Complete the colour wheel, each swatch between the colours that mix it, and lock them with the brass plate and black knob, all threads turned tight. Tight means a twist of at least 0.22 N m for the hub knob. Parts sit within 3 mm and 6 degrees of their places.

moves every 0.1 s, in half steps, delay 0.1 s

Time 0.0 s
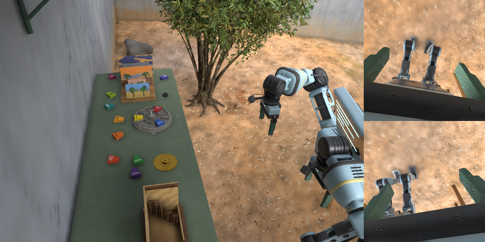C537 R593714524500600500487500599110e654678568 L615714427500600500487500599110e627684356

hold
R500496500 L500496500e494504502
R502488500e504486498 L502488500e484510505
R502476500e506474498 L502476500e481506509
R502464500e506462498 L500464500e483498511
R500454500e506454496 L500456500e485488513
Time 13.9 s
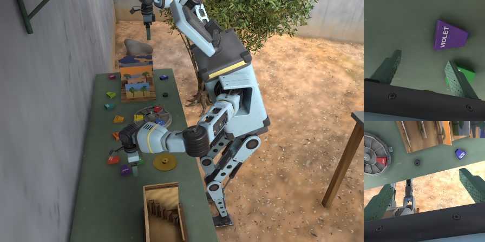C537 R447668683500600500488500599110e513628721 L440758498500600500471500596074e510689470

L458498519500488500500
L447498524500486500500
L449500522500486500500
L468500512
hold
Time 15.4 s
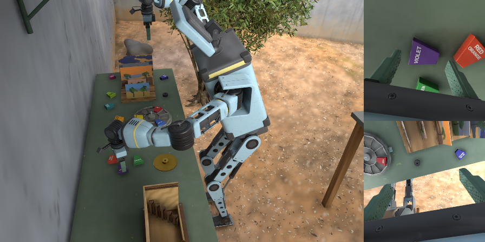C537 R447668683500600500488500599110e513628721 L424758505500600500457500590074e496690481

L498512500
L498526500
L500530500
L500526500
L500514500
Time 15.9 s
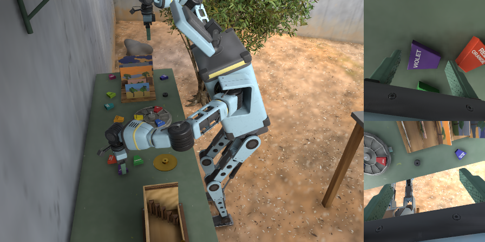C537 R447668683500600500488500599110e513628721 L424763505500600500457500590074e496692481

L500506500
hold
L500500500500500500464
hold
hold
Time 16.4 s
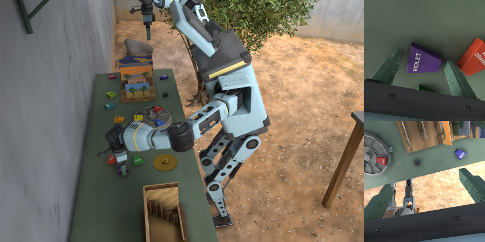C537 R447668683500600500488500599110e513628721 L424764505500600500457500590064e495693482

hold
hold
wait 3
L503476506
L508454519500496500500
L522446553500486500500e505468494
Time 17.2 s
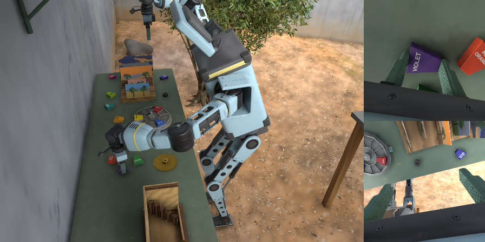C537 R447668683500600500488500599110e513628721 L424763506500600500457500590049e496692481

L540454587500474500500
L548468606500464500500
L551484613500458498500
L551494617500454498500
L551498617502454500500
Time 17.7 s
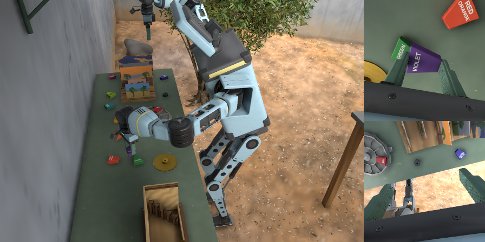C537 R447668683500600500488500599110e513628721 L434753528500600500435500576049e495687482

L551500615502454500500e466496536
L551498615502454498500e460494546
L551496615500454498500e458498553
L551496617500454500500e457500559
L553498615500454500500e456502569
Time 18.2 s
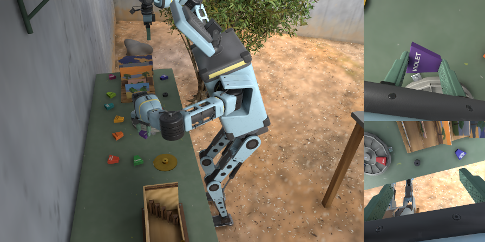C537 R447668683500600500488499599110e513628721 L446752556500600500412500547049e485686493

L551494615502454500500e457502578
L551492615502454500500e458502584
L553496615502454498500e461502594
L551498615502458498500
L546504608500466500500
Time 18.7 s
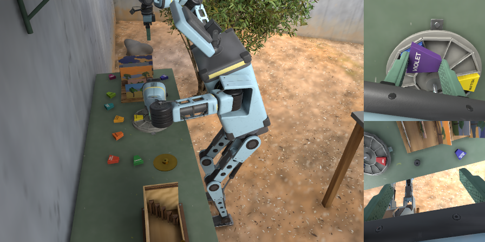C537 R447668683500600501488499599110e512628721 L460751587500600499400500506049e474687515

L537520581500480500500
L523530549502490500500
L510522519
L502508504
hold
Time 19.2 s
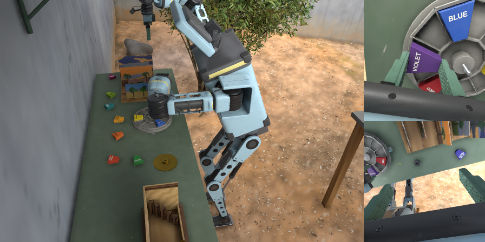C537 R447668683500600500488500599110e513628721 L470755609500600500401500485049e470690532

hold
L498510500
L498518502
L498522502
L500520500
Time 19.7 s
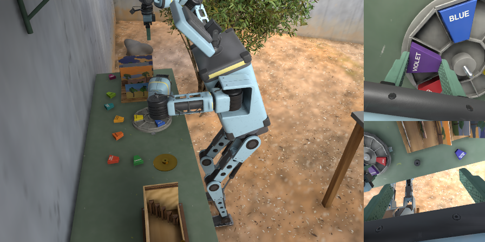C537 R447668683500600500488500599110e513628721 L470757609500600500401500485049e470692532

L500516500
L500512500
hold
L500502500
hold
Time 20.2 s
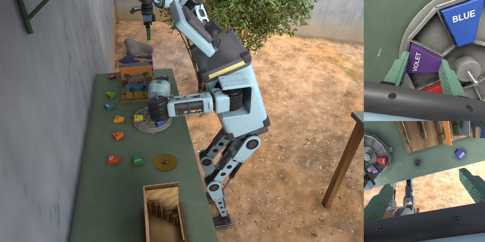C537 R447668683500600500488500599110e513628721 L469761609500600500401500485049e470694533

hold
L500502500500500500513
hold
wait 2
L498486498
L497464492
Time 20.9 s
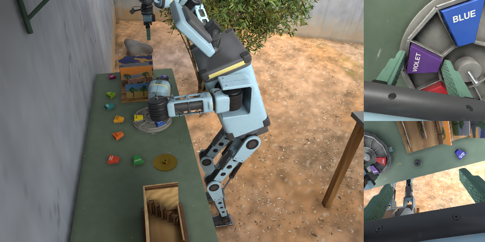C537 R447668683500600500488500599110e513628721 L469761609500600500401500485062e470694533

L490452467500488500512
L476458429500466500500
L465472401500446500500
L462486393500434500500
L462496391500428498500e535490407
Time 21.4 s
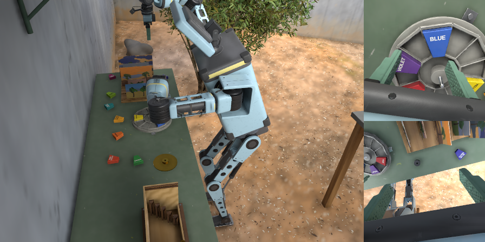C537 R447668683500600500488500599110e513628721 L465752595499600500407499463074e472689519

L464500391498426498500
L464500393498426500500
L464500393500428500500
L462502391500428500500
L462504393500426500500
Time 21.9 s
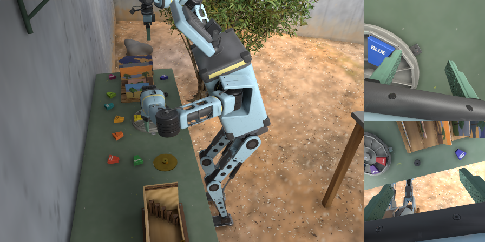C537 R447668683500600500488500599110e513628721 L455751566500600500451500413074e483687495

L462506395500426500500
L462508393500426500500e546498451
L462514393498430500500e541498458
L464522395498436500500e536508468
L467526406500450500500e531510473
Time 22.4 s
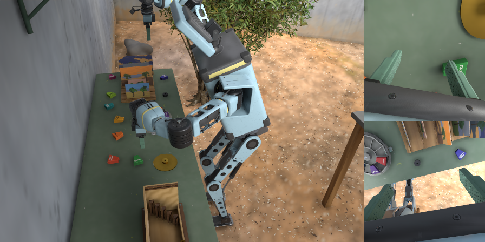C537 R447668683499600500488500599110e513628721 L445753538500600500518500402074e496688481

L474524427500472502500
L485520454498488500500
L494508481
hold
hold
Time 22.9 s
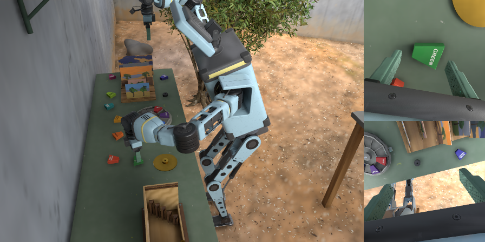C537 R447668683500600500488500599110e513628721 L439758521501600500542499409074e501690477

hold
L504514498502506502500
L508526497502510502500
L508532497
L502526500
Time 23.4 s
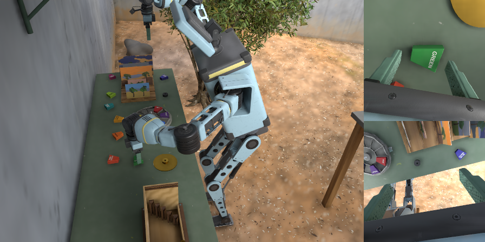C537 R447668683500600500488500599110e513628721 L440761521500600500539500408074e502691476

L498516502500502500500
hold
L500500500
L502500500500500500464
hold
